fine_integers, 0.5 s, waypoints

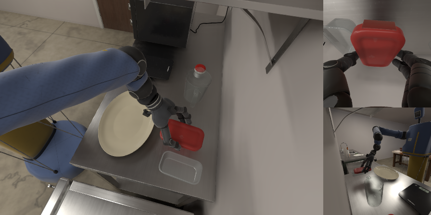R 999 -7 112, 60 -8 -79, 11 99 -1, 93, tips 0 -60 177, 15 56 178, -15 55 178. Camera 970 -301 720, -10 54 -84, 97 23 3
99856,-718,11179,1356,24859,-593,9314,0,-5997,17704,1517,5586,17814,-1517,5548,17813

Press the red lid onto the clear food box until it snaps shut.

100658,-9136,10520,1063,24023,-1607,7888,0,-5173,17718,1517,4854,17804,-1517,4993,17802
